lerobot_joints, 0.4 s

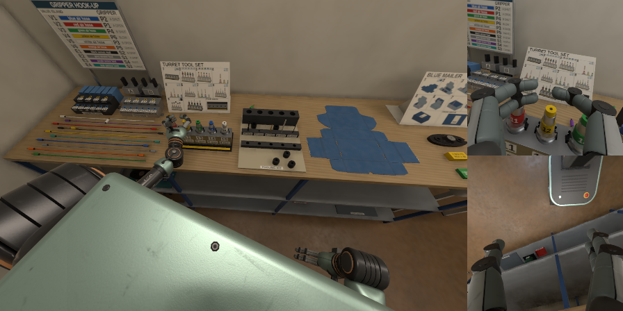R joints -36 10 135 8 -98 -83, 226 -258 47, 1 0 -100, 1 100 0, 126, tips 0 -75 146, 12 74 147, -12 74 147. L joints -17 32 101 -73 -39 -159, 528 514 211, 85 53 4, 52 -85 10, 19, tips 0 18 130, 12 -18 131, -12 -17 131. Torso joints 869. Base. Head 24 57. Camera 116 29 737, 50 23 -84, 41 -91 0
{"right_j1.pos": -36.0, "right_j2.pos": 10.0, "right_j3.pos": 134.8, "right_j4.pos": 8.1, "right_j5.pos": -97.8, "right_j6.pos": -82.6, "right_grip.pos": 100, "right_thumb_x.pos": 0.0, "right_thumb_y.pos": -74.9, "right_thumb_z.pos": 145.6, "right_index_x.pos": 11.5, "right_index_y.pos": 73.8, "right_index_z.pos": 146.7, "right_middle_x.pos": -11.5, "right_middle_y.pos": 73.8, "right_middle_z.pos": 146.7, "left_j1.pos": -17.0, "left_j2.pos": 31.8, "left_j3.pos": 101.1, "left_j4.pos": -72.7, "left_j5.pos": -39.0, "left_j6.pos": -159.3, "left_grip.pos": 15, "left_thumb_x.pos": 0.0, "left_thumb_y.pos": 18.3, "left_thumb_z.pos": 129.8, "left_index_x.pos": 11.5, "left_index_y.pos": -17.8, "left_index_z.pos": 131.1, "left_middle_x.pos": -11.5, "left_middle_y.pos": -17.3, "left_middle_z.pos": 131.3, "t1.pos": 868.8, "forward.pos": 0.0, "left.pos": 0.0, "turn_left.pos": 0.0, "pan.pos": 24.3, "tilt.pos": 56.7}

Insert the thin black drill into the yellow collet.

{"right_j1.pos": -36.0, "right_j2.pos": 10.0, "right_j3.pos": 134.8, "right_j4.pos": 8.2, "right_j5.pos": -97.8, "right_j6.pos": -82.6, "right_grip.pos": 100, "right_thumb_x.pos": 0.0, "right_thumb_y.pos": -74.9, "right_thumb_z.pos": 145.6, "right_index_x.pos": 11.5, "right_index_y.pos": 73.6, "right_index_z.pos": 146.8, "right_middle_x.pos": -11.5, "right_middle_y.pos": 73.6, "right_middle_z.pos": 146.8, "left_j1.pos": -16.0, "left_j2.pos": 29.6, "left_j3.pos": 101.2, "left_j4.pos": -73.0, "left_j5.pos": -39.8, "left_j6.pos": -161.1, "left_grip.pos": 15, "left_thumb_x.pos": 0.0, "left_thumb_y.pos": 18.4, "left_thumb_z.pos": 129.9, "left_index_x.pos": 11.5, "left_index_y.pos": -18.0, "left_index_z.pos": 131.0, "left_middle_x.pos": -11.5, "left_middle_y.pos": -16.5, "left_middle_z.pos": 131.2, "t1.pos": 868.8, "forward.pos": 0.0, "left.pos": 0.1, "turn_left.pos": 0.0, "pan.pos": 24.2, "tilt.pos": 56.7}
